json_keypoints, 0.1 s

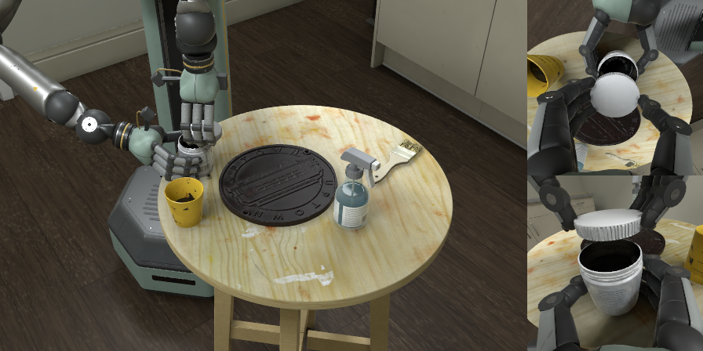R 472 191 793, 3 98 -21, 100 -3 -1, 59, tips 0 -41 144, 23 33 146, 0 36 147, -23 37 147. L 472 214 872, 0 -1 -100, -100 -4 0, 66, tips 0 42 145, 23 -36 147, 0 -42 147, -23 -34 146. Camera 1511 543 1655, -75 -15 -65, -18 98 -2
{"right": {"points": [469.0, 74.0, 818.6, 432.5, 192.3, 793.0, 511.9, 190.0, 792.6], "thumb": [0.0, -41.3, 144.5], "index": [23.0, 32.6, 146.5], "middle": [0.0, 35.9, 146.7], "ring": [-23.0, 37.3, 146.6]}, "left": {"points": [471.9, 214.5, 992.3, 428.4, 212.0, 872.5, 514.9, 215.2, 872.2], "thumb": [0.0, 42.4, 144.8], "index": [23.0, -36.2, 146.7], "middle": [0.0, -41.8, 146.6], "ring": [-23.0, -34.2, 146.3]}}

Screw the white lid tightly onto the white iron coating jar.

{"right": {"points": [469.2, 73.9, 817.8, 440.0, 192.1, 792.4, 504.9, 190.2, 791.9], "thumb": [0.0, -12.0, 137.7], "index": [23.0, 15.1, 142.5], "middle": [0.0, 16.3, 142.7], "ring": [-23.0, 18.7, 143.5]}, "left": {"points": [470.2, 194.9, 983.1, 434.2, 189.6, 863.2, 506.2, 192.2, 863.1], "thumb": [0.0, 13.2, 137.9], "index": [23.0, -21.2, 144.4], "middle": [0.0, -16.4, 142.5], "ring": [-23.0, -21.9, 144.3]}}
